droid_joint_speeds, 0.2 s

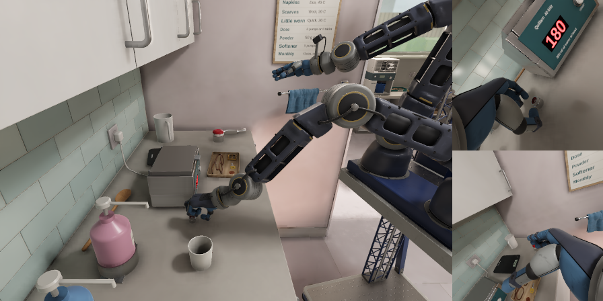R joints 39 -22 5 144 43 -15 44, 525 -363 415, 93 -10 -36, -14 -99 -8, 81, tips 13 -10 103, 18 89 104, 3 90 105, -11 90 102. L joints -26 63 -12 79 -36 -21 38, 868 -132 26, 26 -14 -95, -84 45 -30, 14, tips 14 -21 90, 14 -59 92, 6 -37 62, -8 -34 56. Torso joints 627. Camera 912 493 562, -20 -88 -44, -98 22 0

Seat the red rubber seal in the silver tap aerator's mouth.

[0.00, 0.00, 0.00, 0.00, 0.00, 0.00, 0.00, 0.00, 0.000, 0.000, 0.000, 0.000, 0.000, 0.000, 0.000, 0.000, 0.000, 0.000, 0.000, 0.000, 0.00, -0.18, 0.01, 0.11, -0.01, 0.03, 0.00, 0.50, -0.003, 0.069, 0.048, -0.003, -0.097, 0.058, 0.000, 0.000, 0.000, 0.000, 0.000, 0.000, 0.000]
